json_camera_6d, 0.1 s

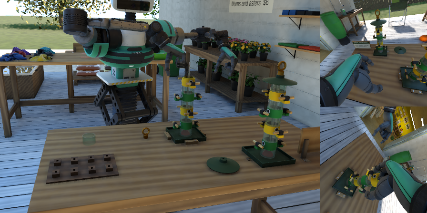R 79 -154 1301, 6 100 2, 96 -6 26, 47, tips 15 4 124, 15 89 125, 7 44 74, -10 41 65, -22 39 59. L 315 -172 1421, -35 94 -2, -69 -24 68, 47, tips 15 -5 124, 15 -89 126, 6 -44 74, -10 -40 66, -21 -39 59. Base. Camera 546, 3 -95 -31
{"right": {"position": [0.079, -0.154, 1.301], "rotation": [-0.257, -0.009, 0.966, 0.965, -0.061, 0.256], "gripper": 0.047, "thumb": [0.015, 0.004, 0.124], "index": [0.015, 0.089, 0.125], "middle": [0.007, 0.044, 0.074], "ring": [-0.010, 0.041, 0.065], "little": [-0.022, 0.039, 0.059]}, "left": {"position": [0.315, -0.172, 1.421], "rotation": [-0.635, -0.250, -0.731, -0.690, -0.242, 0.682], "gripper": 0.047, "thumb": [0.015, -0.005, 0.124], "index": [0.015, -0.089, 0.126], "middle": [0.006, -0.044, 0.074], "ring": [-0.010, -0.040, 0.066], "little": [-0.021, -0.039, 0.059]}, "base": [0.000, 0.000, 0.000]}

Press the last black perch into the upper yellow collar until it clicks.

{"right": {"position": [0.064, -0.144, 1.300], "rotation": [-0.258, -0.011, 0.966, 0.965, -0.058, 0.257], "gripper": 0.047, "thumb": [0.015, 0.005, 0.124], "index": [0.015, 0.089, 0.125], "middle": [0.007, 0.044, 0.074], "ring": [-0.010, 0.041, 0.065], "little": [-0.021, 0.039, 0.059]}, "left": {"position": [0.315, -0.172, 1.421], "rotation": [-0.635, -0.250, -0.731, -0.690, -0.242, 0.682], "gripper": 0.046, "thumb": [0.015, -0.005, 0.124], "index": [0.015, -0.088, 0.126], "middle": [0.006, -0.044, 0.074], "ring": [-0.010, -0.040, 0.066], "little": [-0.021, -0.039, 0.059]}, "base": [0.000, 0.000, 0.000]}
